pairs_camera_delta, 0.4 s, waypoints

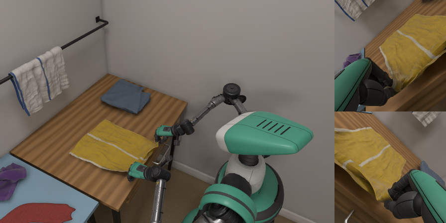R -49 173 1344, -27 65 71, -91 -41 4, 0, tips 14 44 123, 21 51 126, 2 46 125, -13 47 121, -27 49 109. L -153 315 1176, -28 62 73, 80 57 -18, 0, tips 13 -46 123, 22 -51 126, 2 -49 127, -12 -47 122, -28 -49 109. Base. Camera 1952, 9 -73 -67

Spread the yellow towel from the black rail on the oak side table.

R: position x=-8 y=+1 z=+6 rotation rx=-0.2 ry=+0.4 rz=-0.5 thumb thumb_x=+5 thumb_y=+31 thumb_z=-17 index index_x=-2 index_y=-20 index_z=-9 middle middle_x=+3 middle_y=-8 middle_z=-5 ring ring_x=+0 ring_y=+0 ring_z=+0 little little_x=+0 little_y=+0 little_z=+0 | L: position x=-8 y=+1 z=+6 rotation rx=-0.4 ry=+0.4 rz=-0.4 thumb thumb_x=+7 thumb_y=-32 thumb_z=-18 index index_x=-3 index_y=+21 index_z=-10 middle middle_x=+3 middle_y=+12 middle_z=-7 little little_x=+0 little_y=+0 little_z=+0 | base forward=+4 left=+0 turn_left=+0.0
